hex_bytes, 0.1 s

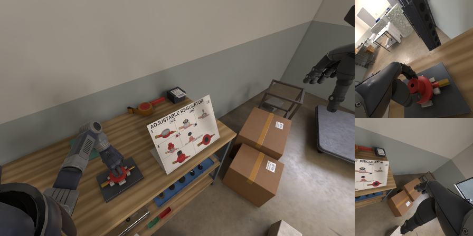R 344 203 301, 0 100 0, 21 0 98, 96, tips 15 -12 123, 21 106 124, 4 106 125, -13 107 122, -28 104 102. L -302 691 338, 0 100 0, -74 0 67, 33, tips 14 -22 124, 24 -69 125, 6 -71 125, -10 -43 56, -22 -41 51. Base. Head 12 44. Camera 780, 0 70 72, 100 0 0

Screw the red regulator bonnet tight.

800800800800800800000800800800800800800800800800800800800800800800800800800800800800E5F7E591885F81B77982480478082B800800800800800800800800800800800
